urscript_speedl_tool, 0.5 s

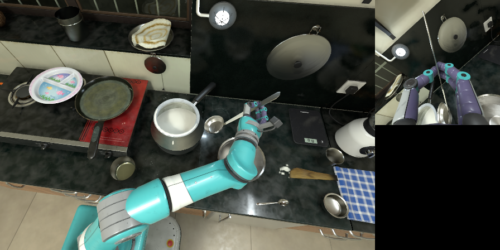R 213 469 345, 42 13 90, 73 55 -41, 0, tips 0 -4 121, 10 4 122, -10 7 123. Camera 895, 1 86 51, 100 -1 0

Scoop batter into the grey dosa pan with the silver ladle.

speedl(in_tool([-0.143, -0.208, 0.096, 0.44, -0.29, -0.07]), a=5)
rq_move(255)
set_thumb([0.000, 0.000, 0.000])
set_index([0.000, 0.000, 0.002])
set_middle([0.000, -0.002, -0.002])
